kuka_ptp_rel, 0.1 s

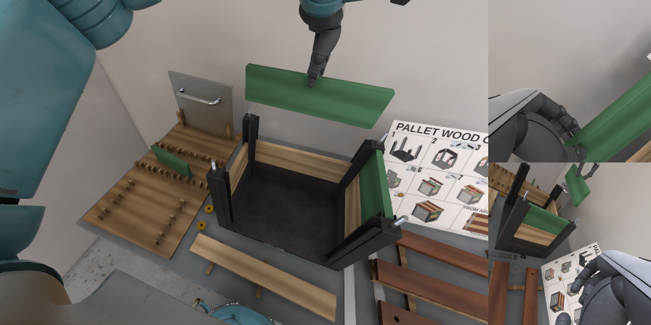R joints 88 95 -53 90 120 -89 -48, 399 -500 339, 0 0 -100, 64 76 0, 19, tips 17 23 106, 17 71 107, 6 44 74. L joints 128 15 -92 84 81 -84 69, 575 24 395, 0 0 -100, -100 1 0, 8, tips 15 -35 124, 24 -58 126, 7 -59 125. Torso joints 236. Base. Head 20 49. Camera 171 27 559, 62 23 -75, 35 -94 0

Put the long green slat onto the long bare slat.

R: GRIP(19.8)
L: PTP_REL {A1 -1.26, A2 -1.21, A3 -0.54, A4 -0.70, A5 -1.14, A6 0.83, A7 0.76}
L: GRIP(0.0)
